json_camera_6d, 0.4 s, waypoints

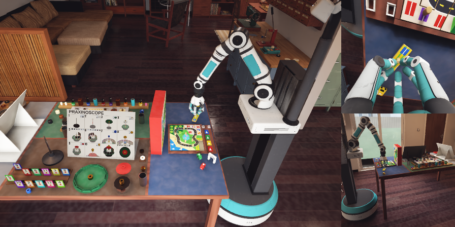R 196 -11 1744, -2 80 60, -77 -40 50, 23, tips 0 -19 147, 18 -6 147, 11 15 147, -12 16 147, -18 -6 147. Base. Camera 1880, 2 -80 -60
{"arm": {"position": [0.196, -0.011, 1.744], "rotation": [-0.642, 0.451, -0.620, -0.766, -0.399, 0.503], "gripper": 0.023, "thumb": [0.000, -0.019, 0.147], "index": [0.018, -0.006, 0.147], "middle": [0.011, 0.015, 0.147], "ring": [-0.012, 0.016, 0.147], "little": [-0.018, -0.006, 0.147]}, "base": [0.000, 0.000, 0.000]}

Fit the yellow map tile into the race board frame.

{"arm": {"position": [0.196, 0.008, 1.757], "rotation": [-0.642, 0.451, -0.620, -0.766, -0.399, 0.503], "gripper": 0.023, "thumb": [0.000, -0.019, 0.147], "index": [0.018, -0.006, 0.147], "middle": [0.011, 0.014, 0.147], "ring": [-0.011, 0.015, 0.147], "little": [-0.018, -0.006, 0.146]}, "base": [0.000, 0.000, 0.000]}
